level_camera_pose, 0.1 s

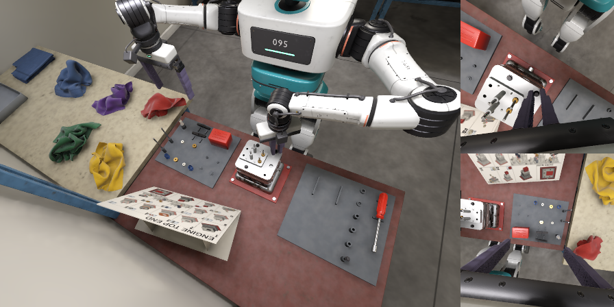R -272 507 536, 0 100 0, -88 0 48, 128. L 67 700 372, 0 100 0, 98 0 20, 15. Base. Camera 866, -13 88 47, 99 15 0
R432627384500600500412500548128 L517675343500600500598500520015 B500500500

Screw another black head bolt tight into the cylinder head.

L517675343500600500595500530000
